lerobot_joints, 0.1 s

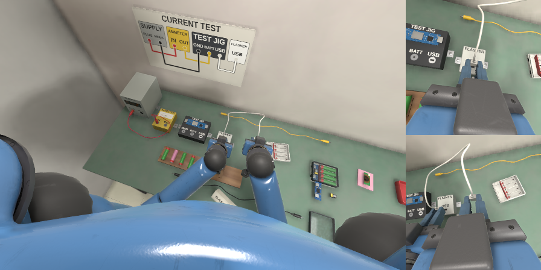R joints -22 -20 139 -24 -80 29, 426 -169 150, 70 -14 -70, -19 -98 0, 15. L joints -46 -6 114 -25 -70 35, 451 -41 81, 70 -14 -70, -20 -98 0, 15. Torso joints 695. Base. Camera 94 7 782, 47 6 -88, 12 -99 0
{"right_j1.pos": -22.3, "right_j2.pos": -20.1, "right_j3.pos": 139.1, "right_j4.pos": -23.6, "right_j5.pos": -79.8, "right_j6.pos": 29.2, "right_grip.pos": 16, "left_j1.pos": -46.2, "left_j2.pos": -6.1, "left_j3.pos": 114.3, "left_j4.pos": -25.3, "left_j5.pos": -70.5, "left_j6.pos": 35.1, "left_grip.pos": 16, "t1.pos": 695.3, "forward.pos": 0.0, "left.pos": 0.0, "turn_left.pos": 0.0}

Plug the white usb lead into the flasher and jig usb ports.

{"right_j1.pos": -22.8, "right_j2.pos": -20.4, "right_j3.pos": 139.0, "right_j4.pos": -23.9, "right_j5.pos": -79.7, "right_j6.pos": 29.7, "right_grip.pos": 0, "left_j1.pos": -46.5, "left_j2.pos": -6.3, "left_j3.pos": 114.2, "left_j4.pos": -25.5, "left_j5.pos": -70.3, "left_j6.pos": 35.4, "left_grip.pos": 0, "t1.pos": 695.3, "forward.pos": 0.1, "left.pos": 0.0, "turn_left.pos": 0.0}
